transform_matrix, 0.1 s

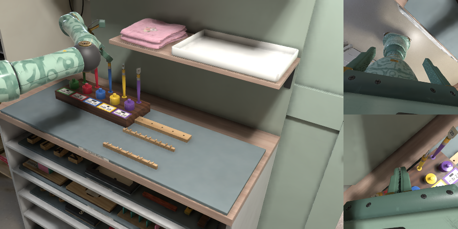R 648 -408 1067, 38 -54 -75, -81 -58 1, 3. L 349 -2 1214, 0 0 -100, 0 -100 0, 110. Base. Camera -634 -789 1609, 85 7 -52, 11 -99 5
right matrix: 0.444 -0.813 0.377 0.648 -0.611 -0.582 -0.536 -0.408 0.656 0.008 -0.755 1.067; gripper: 0.003
left matrix: 1.000 0.001 0.000 0.349 0.001 -1.000 0.000 -0.002 0.000 0.000 -1.000 1.214; gripper: 0.110
base: 0.000 0.000 0.000

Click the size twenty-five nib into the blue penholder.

right matrix: 0.443 -0.813 0.378 0.648 -0.609 -0.583 -0.539 -0.408 0.658 0.009 -0.753 1.063; gripper: 0.000
left matrix: 1.000 0.001 0.000 0.349 0.001 -1.000 -0.001 -0.001 0.000 0.001 -1.000 1.213
